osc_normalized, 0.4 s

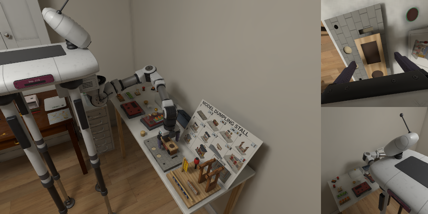R 517 -375 62, 0 0 -100, 100 -5 0, 110. Base. Camera 46 -1023 862, 44 70 -56, 85 -53 1

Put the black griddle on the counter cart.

[0.000, 0.000, 0.075, 0.000, 0.000, 0.000, -1.00, 0.000, 0.000, 0.000]
